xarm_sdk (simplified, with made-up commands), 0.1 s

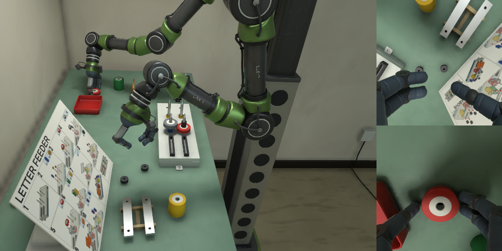R 595 -391 20, 0 0 -100, -17 -99 0, 61, tips 0 -39 145, 12 39 147, -12 39 146. L 361 257 177, 0 0 -100, 84 54 0, 32, tips 0 25 130, 12 -24 131, -12 -24 131. Base. Camera 324 1027 773, -13 -82 -55, -99 9 9
right.set_servo_cartesian([594.7, -391.1, 19.6, 180.0, -0.1, -9.6])
right.set_gripper_position(414)
right.move_thumb(0.0, -39.5, 145.3)
right.move_index(11.5, 39.3, 146.9)
right.move_middle(-11.5, 38.8, 146.4)
left.set_servo_cartesian([361.4, 257.5, 177.5, -179.9, -0.2, 122.9])
left.set_gripper_position(213)
left.move_thumb(0.0, 24.7, 129.8)
left.move_index(11.5, -24.1, 131.0)
left.move_middle(-11.5, -24.0, 130.7)
base.move(0.0, 0.0, 0.0)

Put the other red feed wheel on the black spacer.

right.set_servo_cartesian([594.9, -390.9, 17.7, 179.9, -0.1, -9.5])
right.set_gripper_position(356)
right.move_thumb(0.0, -34.5, 145.3)
right.move_index(11.5, 34.4, 146.9)
right.move_middle(-11.5, 33.9, 146.4)
left.set_servo_cartesian([361.5, 257.6, 177.4, -179.9, -0.1, 122.9])
left.set_gripper_position(216)
left.move_thumb(0.0, 24.6, 129.9)
left.move_index(11.5, -24.6, 130.9)
left.move_middle(-11.5, -24.1, 130.6)
base.move(0.0, 0.1, 0.0)
